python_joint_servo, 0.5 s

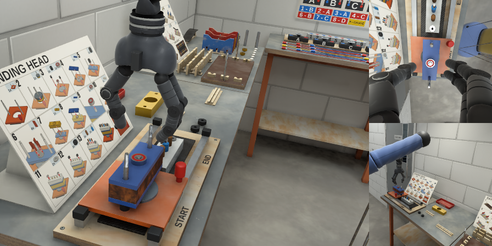R joints 117 17 -112 112 -69 19 8, 659 29 205, 0 0 -100, -100 8 0, 68, tips 0 -46 176, 15 45 178, -15 45 178. Torso joints 710. Base. Camera 494 627 521, 13 -89 -44, -98 -19 10
arm.servo_j([2.036, 0.305, -1.947, 1.962, -1.196, 0.324, 0.146])
arm.gripper.move(0.068)
arm.move_thumb(0.000, -0.046, 0.176)
arm.move_index(0.015, 0.045, 0.178)
arm.move_middle(-0.015, 0.045, 0.178)
torso.move(0.710)
base.move(0.000, 0.000, 0.000)

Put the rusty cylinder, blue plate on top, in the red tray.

arm.servo_j([1.938, 0.276, -1.996, 1.948, -1.142, 0.214, 0.164])
arm.move_index(0.015, 0.044, 0.178)
